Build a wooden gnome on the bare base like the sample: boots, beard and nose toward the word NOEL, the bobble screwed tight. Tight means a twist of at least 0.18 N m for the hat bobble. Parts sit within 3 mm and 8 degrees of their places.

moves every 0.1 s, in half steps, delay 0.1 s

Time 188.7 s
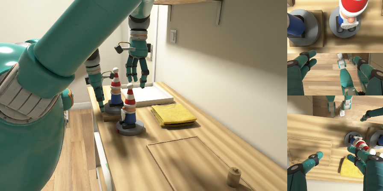C520 R498554433501600499454501589059t500461646i512538646m488537647e496479360 L456591466513599508525505403092t500555645i512446647m488446647e420523530

done
